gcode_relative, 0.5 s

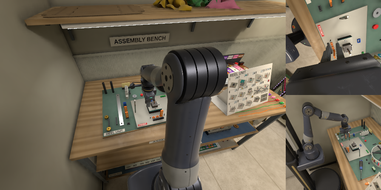R 470 -10 158, 0 -1 -100, 100 0 0, 19. Base. Camera 20 133 688, 70 -18 -70, -25 -97 0

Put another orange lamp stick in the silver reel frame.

G91 G1 X25.0 Y113.5 Z-16.3
